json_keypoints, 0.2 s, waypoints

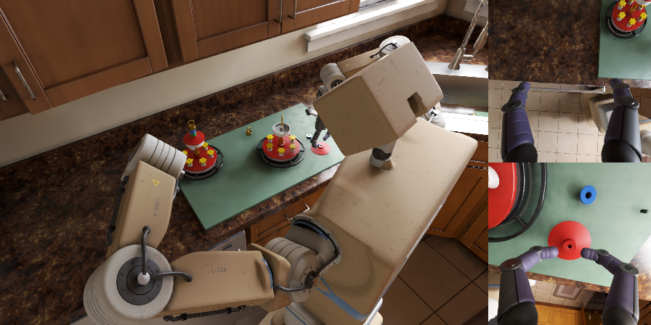R 359 -375 41, 0 -1 -100, -3 -100 1, 32, tips 0 -25 130, 0 24 130. L 407 350 294, 46 -8 -88, -17 -98 0, 126, tips 0 75 146, 0 -74 147. Base. Camera -127 521 917, 52 -49 -70, -72 -70 -4
{"right": {"points": [358.9, -374.1, 161.5, 359.7, -349.2, 41.3, 358.1, -401.1, 41.7], "thumb": [0.0, -24.7, 130.3], "index": [0.0, 23.8, 130.4]}, "left": {"points": [351.7, 359.8, 400.1, 394.7, 278.1, 294.2, 420.1, 422.0, 294.3], "thumb": [0.0, 74.6, 146.0], "index": [0.0, -74.0, 146.6]}, "base": [0.0, 0.0, 0.000]}

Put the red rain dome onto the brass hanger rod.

{"right": {"points": [357.9, -374.5, 155.2, 358.6, -349.6, 35.0, 357.1, -401.4, 35.4], "thumb": [0.0, -24.6, 130.3], "index": [0.0, 23.7, 130.3]}}
